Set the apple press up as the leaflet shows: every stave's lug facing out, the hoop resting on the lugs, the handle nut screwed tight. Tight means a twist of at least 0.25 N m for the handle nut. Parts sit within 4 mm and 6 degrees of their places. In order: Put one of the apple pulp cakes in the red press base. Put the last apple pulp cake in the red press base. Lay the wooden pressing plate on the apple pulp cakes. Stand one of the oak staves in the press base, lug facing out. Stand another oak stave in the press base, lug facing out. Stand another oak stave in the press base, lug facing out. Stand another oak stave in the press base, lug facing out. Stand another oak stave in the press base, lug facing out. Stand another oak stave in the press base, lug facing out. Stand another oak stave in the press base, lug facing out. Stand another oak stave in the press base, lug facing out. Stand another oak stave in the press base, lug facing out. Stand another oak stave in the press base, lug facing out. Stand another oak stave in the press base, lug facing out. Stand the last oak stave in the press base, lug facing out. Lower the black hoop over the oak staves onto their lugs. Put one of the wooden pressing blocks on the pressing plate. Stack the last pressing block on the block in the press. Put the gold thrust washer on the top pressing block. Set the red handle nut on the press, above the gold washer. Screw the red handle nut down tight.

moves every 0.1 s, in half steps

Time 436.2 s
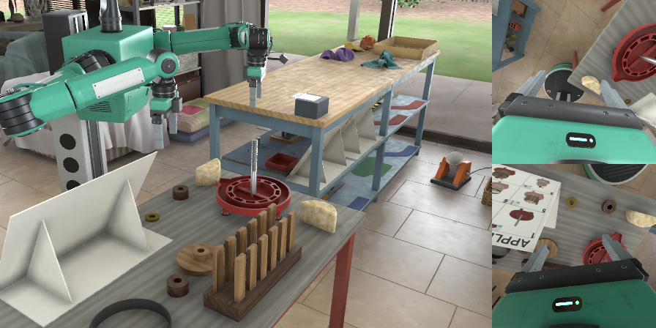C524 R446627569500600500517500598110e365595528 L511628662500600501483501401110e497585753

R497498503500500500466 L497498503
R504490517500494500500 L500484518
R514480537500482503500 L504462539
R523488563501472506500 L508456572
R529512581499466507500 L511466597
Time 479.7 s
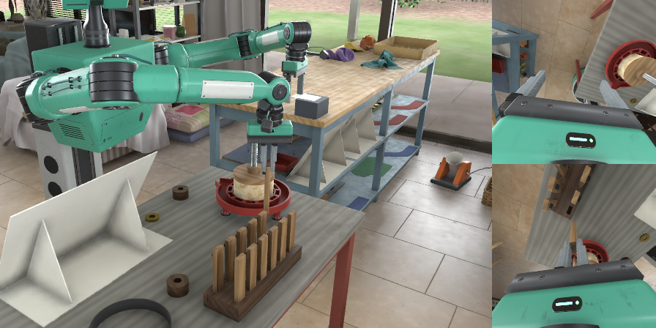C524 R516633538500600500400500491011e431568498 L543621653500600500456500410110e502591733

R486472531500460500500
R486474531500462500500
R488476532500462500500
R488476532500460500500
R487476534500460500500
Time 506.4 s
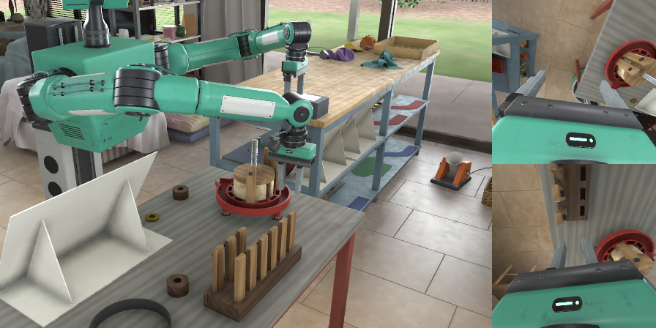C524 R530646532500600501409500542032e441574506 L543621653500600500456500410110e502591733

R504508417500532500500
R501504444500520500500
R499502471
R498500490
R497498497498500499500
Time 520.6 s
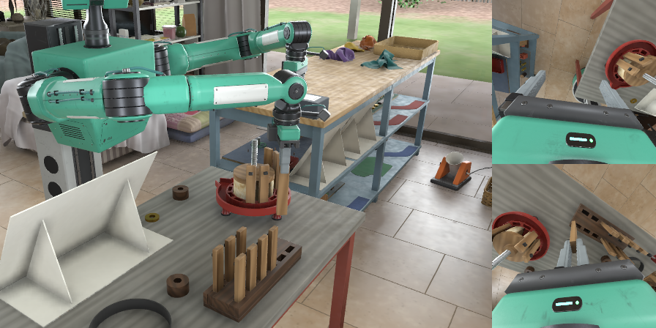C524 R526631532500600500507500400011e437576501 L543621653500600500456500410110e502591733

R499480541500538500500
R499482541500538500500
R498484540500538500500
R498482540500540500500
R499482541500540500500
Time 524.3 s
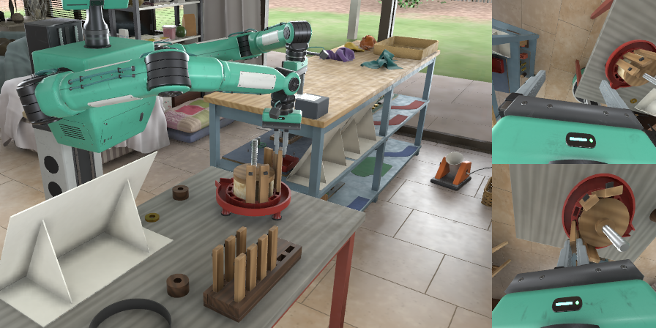C524 R528643587500600501401500514011e454570532 L543621653500600500456500410110e502591733

R489506500
R490508498
R494510499
R496516500
R497520501
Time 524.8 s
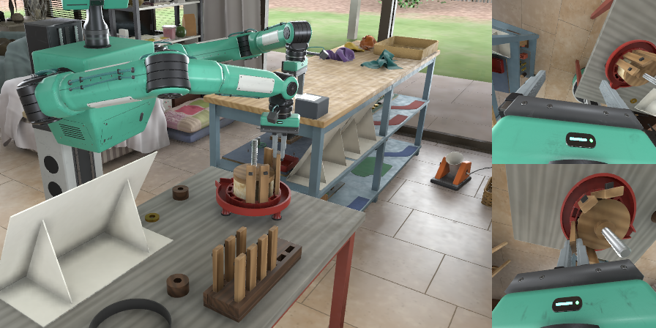C524 R527647587501600501401500514011e454571531 L543621653500600500456500410110e502591733

R496522498
R496518498
R496510498
hold
hold
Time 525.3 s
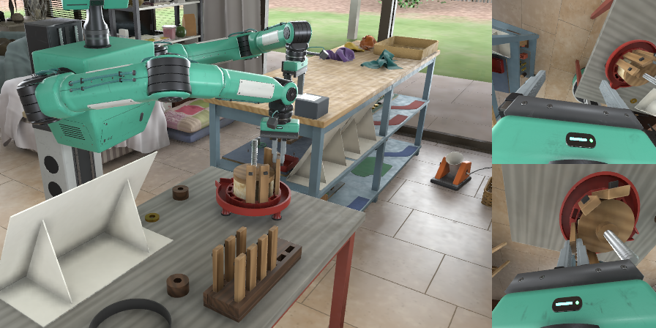C524 R527650587501600501401500514011e454573530 L543621653500600500456500410110e502591733

R498500499498502499521
hold
R498498499500500500500
R496496498
R496484498
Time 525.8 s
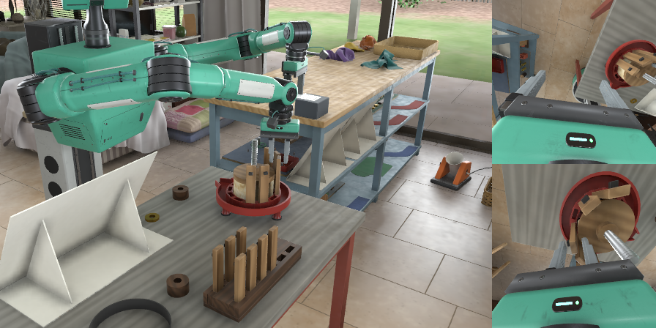C524 R527650587501600501401500514032e454573531 L543621653500600500457500410110e502591733

R496458498
R496440483500504500500
R492436453500510500500
R490452424500514500500
R488474399500514500500
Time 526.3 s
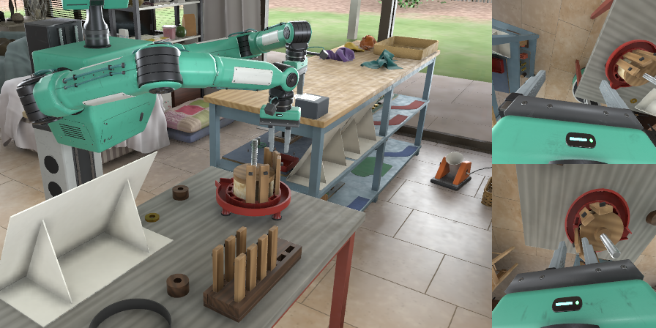C524 R526637576501600500402501521032e450566525 L543621653500600500456500410110e502591733

R485496389500514500500e467496440
R486506387500516500500e465502439
R487510390500516500500e468506444
R485512389499516502500
R485514389499516502500
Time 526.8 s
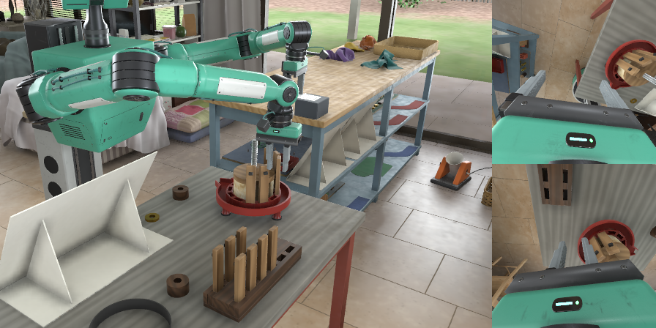C524 R523640547500600500406500535032e440566509 L543621653500600500457500410110e502591733

R487518390500516500500
R487518390500514500500
R485518389500514500500
R484516391500516500500
R485516389500516500500
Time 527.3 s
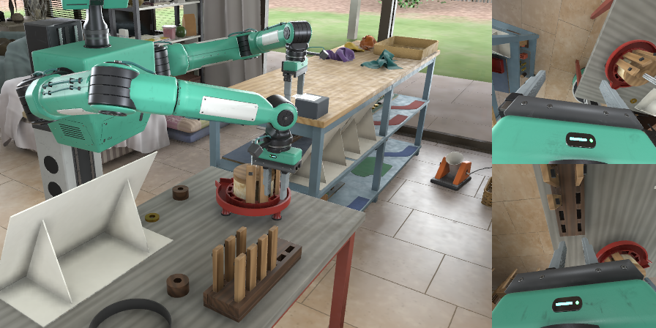C524 R520645518500600501412500548032e431570496 L543621653500600500456500410110e502591733

R487514396500516500500
R488512407500514500500
R491506431500510500500
R494502463
R496500483498502499500
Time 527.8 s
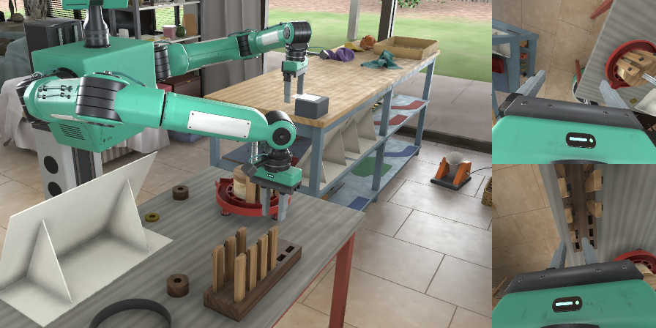C524 R518647500500600501417499555032e426575491 L543621653500600500456500410110e502591733

hold
R497498497
hold
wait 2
R499522502
R498544504
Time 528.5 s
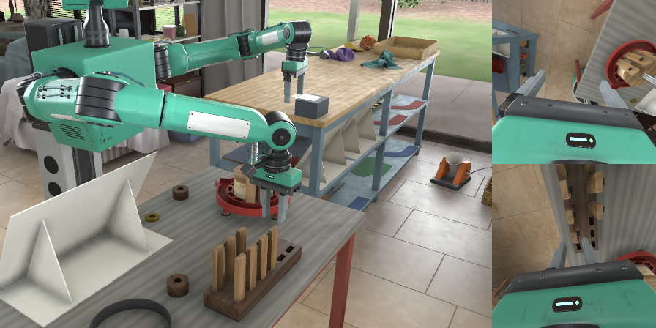C524 R518649499500600501417500556032e426575491 L543621653500600500456500410110e502591733

R497552501
R497538501
R497522501
R497508501
hold
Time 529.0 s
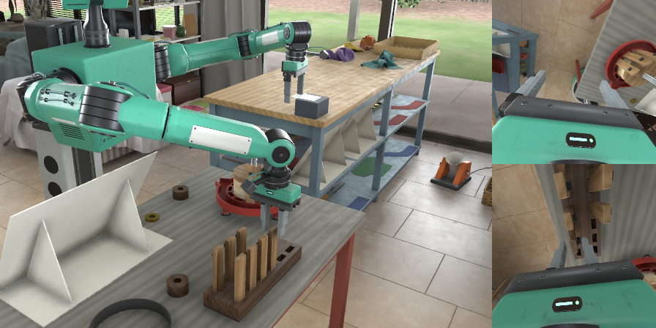C524 R519658499500600501417500556032e428580490 L543621653500600500456500410110e502591733

hold
hold
R498500499498500499468
hold
hold
hold
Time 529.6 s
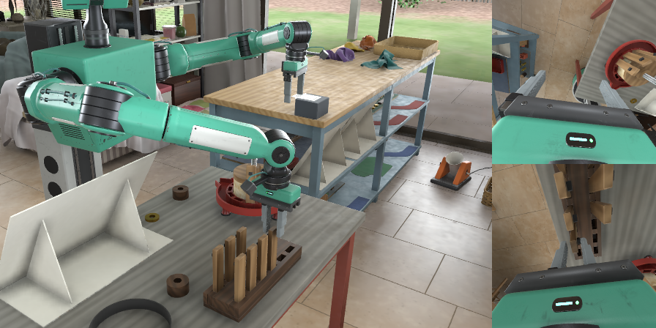C524 R519658499501600500417501556027e428580491 L543621653500600500457500410110e502591733

hold
hold
R496484500
R496462500
R497446501500494500500
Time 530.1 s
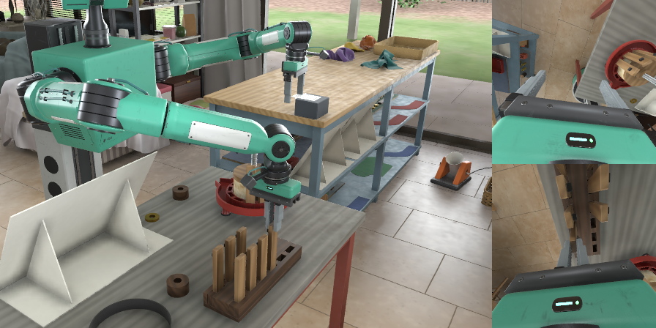C524 R518655499501600500417501556011e427578490 L543621653500600500456500410110e502591733

R498442504500484500500
R499444508502474501500e502476510
R498450514502468501500
R499456523500462500500
R501460529500460500500
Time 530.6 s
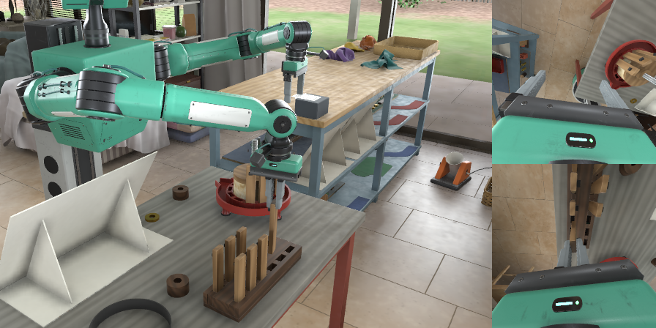C524 R519641503500600500405500530011e426572492 L543621653500600500456500410110e502591733

R502460531500460500500
R501464533500460500500
R498464534500460500500
R498464534500460500500
R500466535500460500500
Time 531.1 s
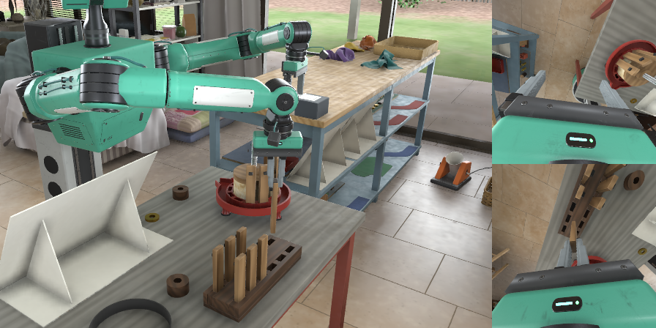C524 R519632511500600500400500498011e427568494 L543621653500600500456500410110e502591733

R499468537500460500500
R501468538500462500500
R501468538500462500500
R501470538502460501500
R498470539502460501500
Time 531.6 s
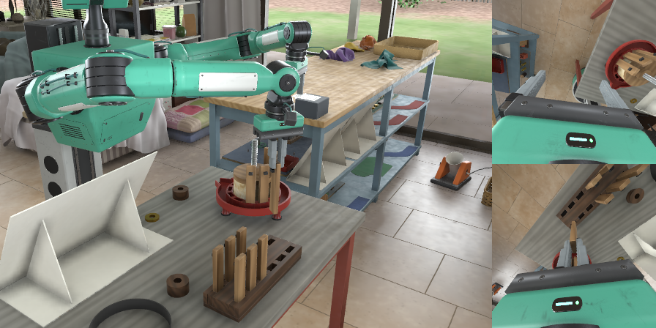C524 R520624522499600500409500459011e430565497 L543621653500600500456500410110e502591733

R498472539501460498500
R500470539501460498500
R500472539500460500500
R499474541500462500500
R499474541500460500500
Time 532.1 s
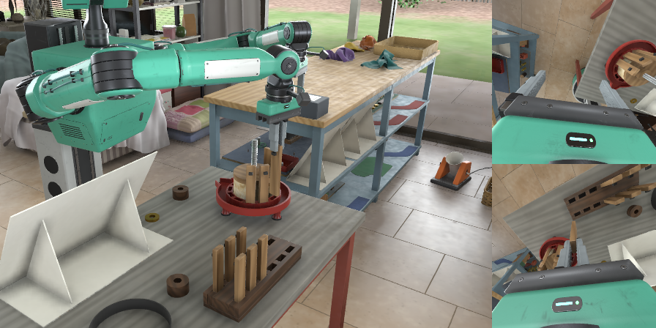C524 R521617533500600500429500429011e432563501 L543621653500600500456500410110e502591733

R499474541500460500500
R499476541500460500500
R501478542500460500500
R501478542500460500500
R501478544500460500500
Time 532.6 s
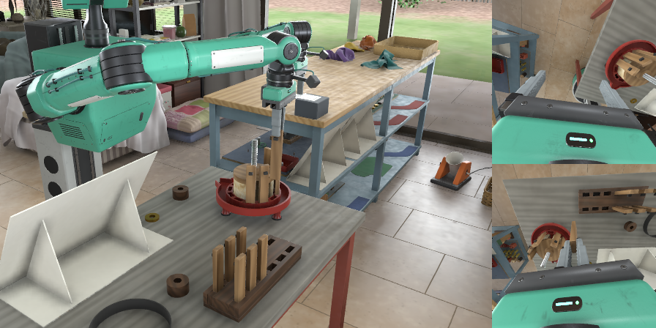C524 R522612543500600500457500410011e436561506 L543621653500600500456500410110e502591733

R499480543501460498500e514492523
R501480544503460499500
R500484546500462500500
R500486546500462500500
R500488546500460500500
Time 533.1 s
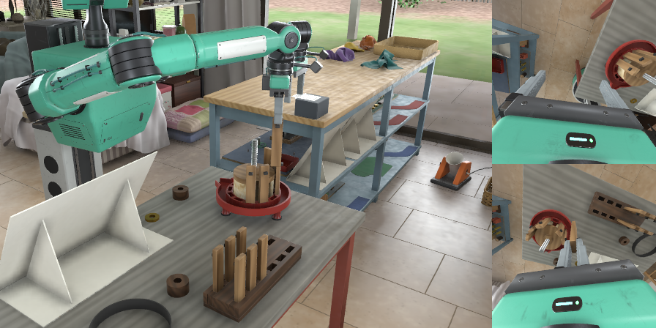C524 R522607556500600500495500400011e439560512 L543621653500600500456500410110e502591733

R500490546500460500500
R500496546500460500500
R502500546501460498500
R502506546501460498500
R499512543500462500500
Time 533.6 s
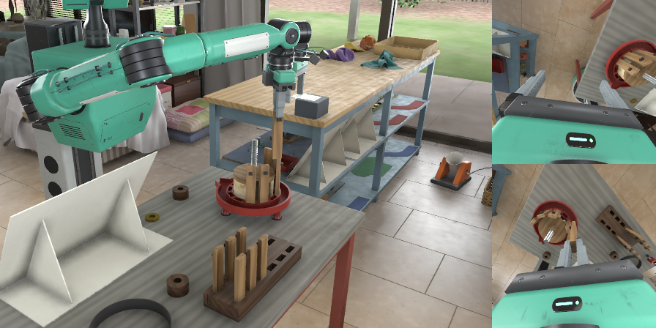C524 R523607569500600500532500405011e444561518 L543621653500600500456500410110e502591733

R498520540500462500500
R499528537500460500500
R498534530502460501500
R498538521502460501500
R499544513500460500500
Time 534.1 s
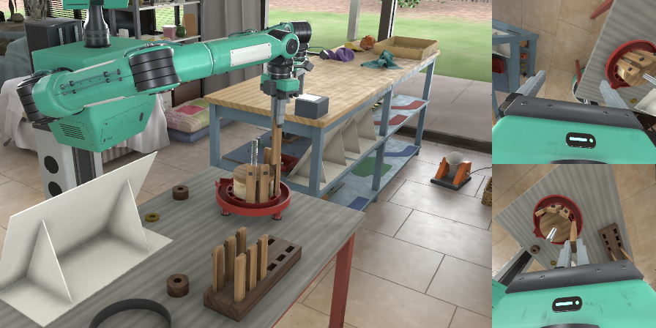C524 R524616577500600500564500423011e448566521 L543621653500600500456500410110e502591733

R499546508501460498500
R496558505501468498500
R496576500500480500500
R496586498500490500500
R498580499
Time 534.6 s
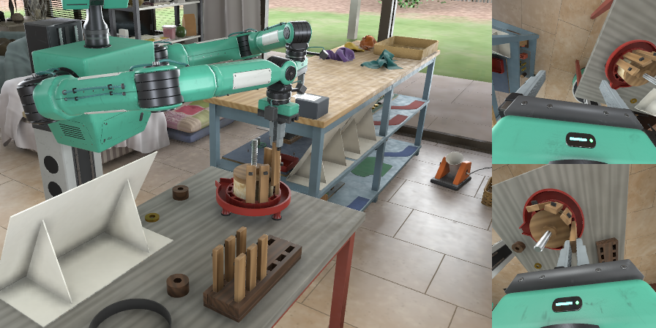C524 R524635578500600500579500438011e450576520 L543621653500600500456500410110e502591733

R496556498e508526501
R496534500500500500500
R496512500
R496504500
R496500498
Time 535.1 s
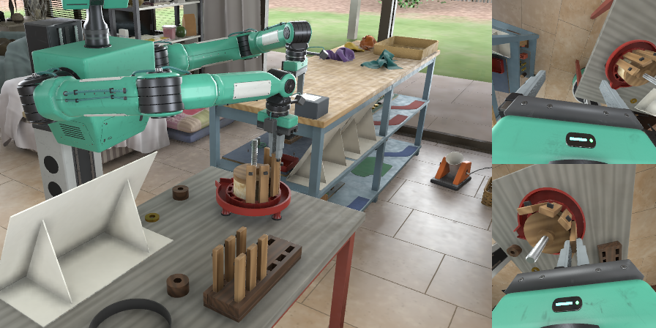C524 R524642578500600500579500438011e451580519 L543621653500600500457500410110e502591733

R498500499
hold
hold
hold
R494504499
R493510501
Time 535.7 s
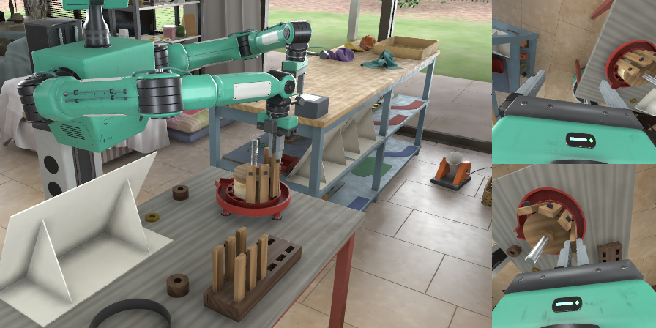C524 R523643578500600500579500438011e451580519 L543621653500600500456500410110e502591733

R493514501
R496512500
R498514499
R498518499
R498520499
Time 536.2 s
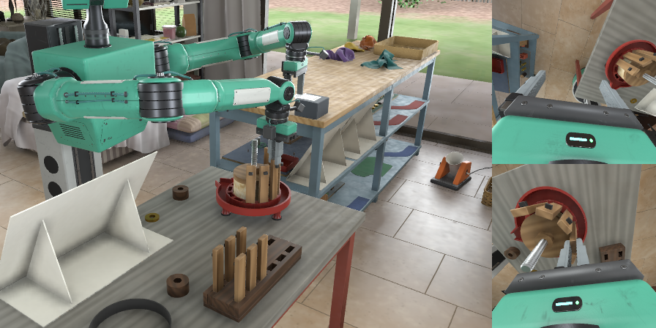C524 R523648578500600500579500438011e451582519 L543621653500600500456500410110e502591733

R496520498
R496512498
hold
hold
R498500499502500501521
hold
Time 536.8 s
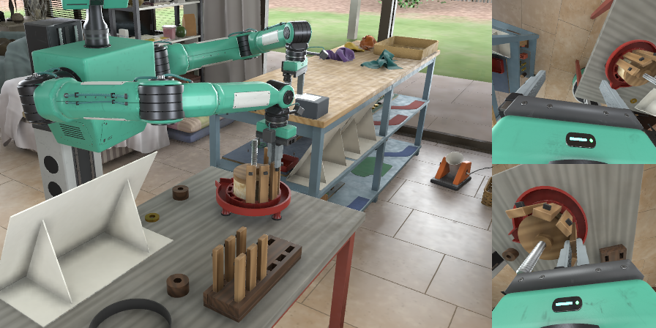C524 R523650578500600501579500438018e451584519 L543621653500600500456500410110e502591733

hold
hold
R496484500
R496460498
R494442484
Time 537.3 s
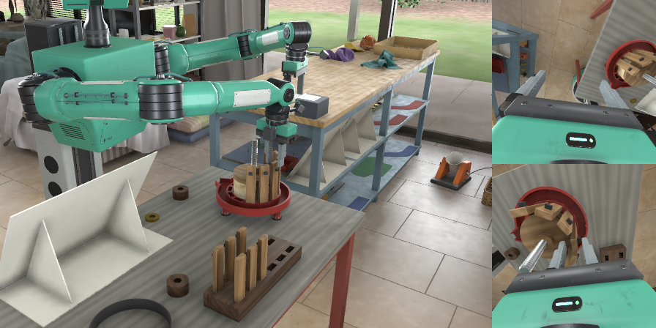C524 R523648579500600501579501438032e451582519 L543621653500600500456500410110e502591733

R487436459500498500500
R478448431500496500500
R469472410
R467494401500498500500
R467506396498498499500
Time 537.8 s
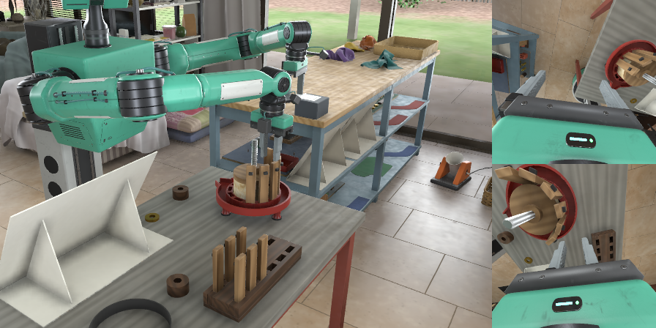C524 R518637560500600501580500440032e441578505 L543621653500600500456500410110e502591733

R466510398500496500500e451502442
R466512398e449506443
R466514398500498500500
R466518398498498499500
R467518396498496499500
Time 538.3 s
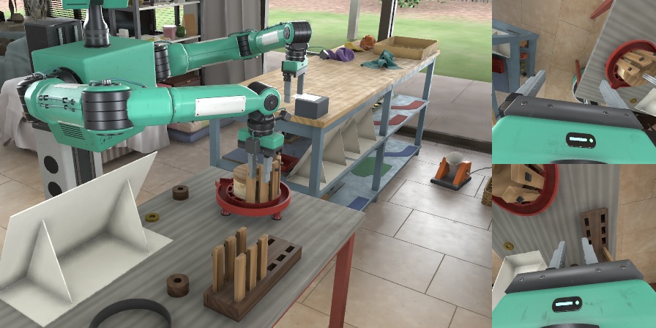C524 R510641533501600500581500442032e427580490 L543621653500600500457500410110e502591733

R468518399
R468518399500498500500
R467516401500498500500
R467514405499496502500
R473510416e463504480
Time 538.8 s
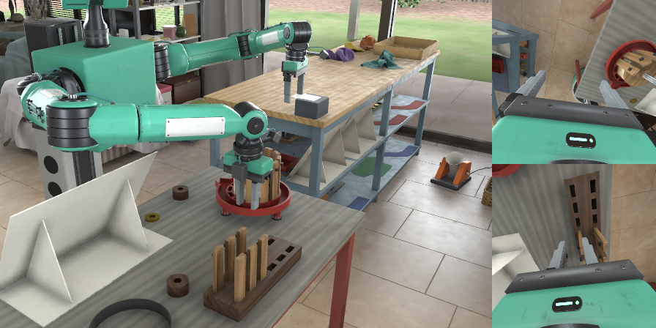C524 R502646507501600500583500444032e413584479 L543621653500600500456500410110e502591733

R480506437
R489500465
R493500486
R495500496
R496500498
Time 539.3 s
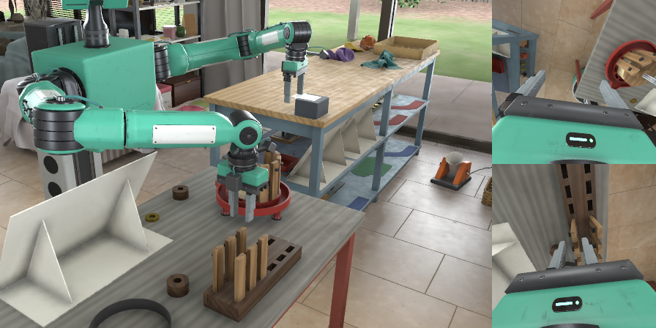C524 R499647498500600500583500445032e408584477 L543621653500600500457500410110e502591733

hold
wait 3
R499498502
hold
hold
hold
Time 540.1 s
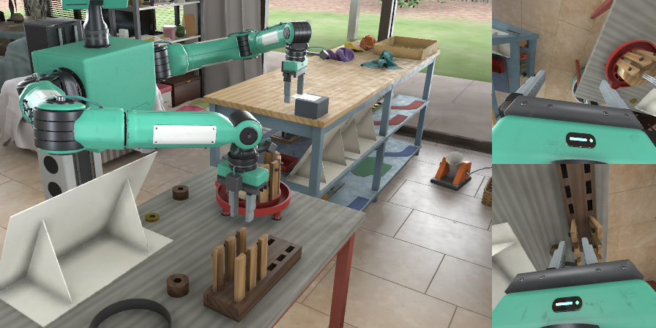C524 R500647498500600500583500445032e408584477 L543621653500600500456500410110e502591733

R497524501501500498500
R497546503
R497552501
R500540500
R497524501
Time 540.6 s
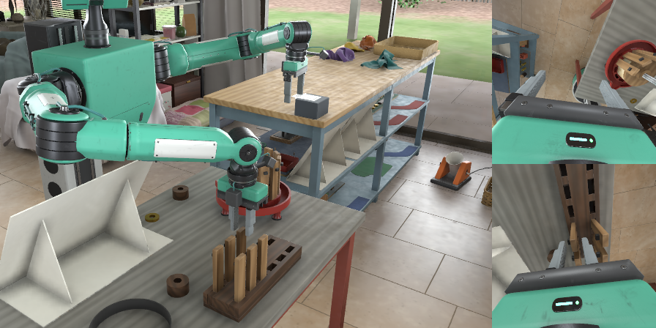C524 R500657498501600500583500445032e409589476 L543621653500600500456500410110e502591733

R497510501
hold
hold
hold
R497498501500500500468
hold
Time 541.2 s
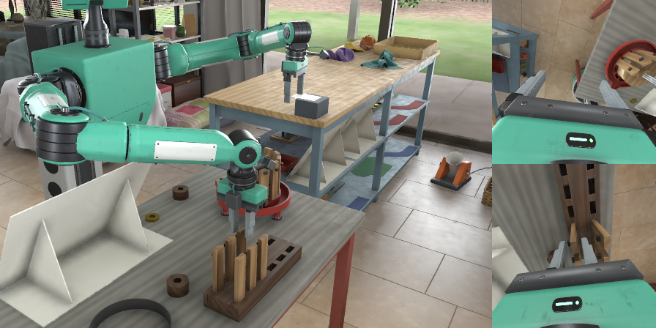C524 R500658498501600500583500445031e409589476 L543621653500600500456500410110e502591733

hold
hold
R498486499
R498464499
R496440505500502500500
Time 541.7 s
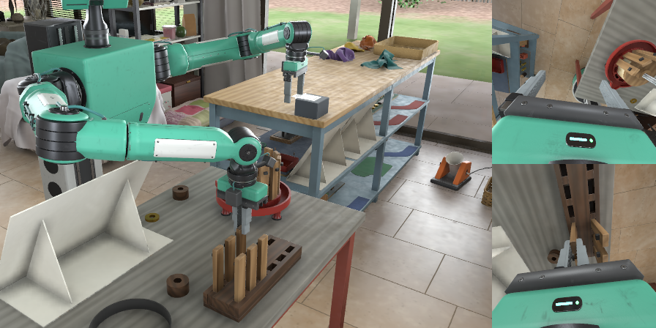C524 R500655498501600500583500445011e409588476 L543621653500600500456500410110e502591733

R489426515500508500500
R481420533500514500500
R472418555500520500500e492460503
R466420573500522500500e495454507
R467424581500524500500
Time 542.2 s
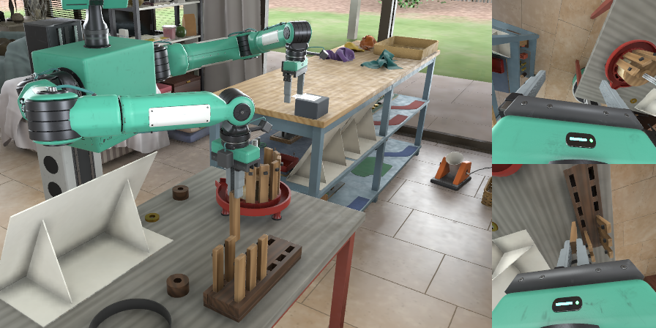C524 R494635509501600500575499434011e406578477 L543621653500600500456500410110e502591733

R469430587502524501500
R474432589502524501500
R480434592502524501500
R483434595500524500500
R486436597500524500500e536454538
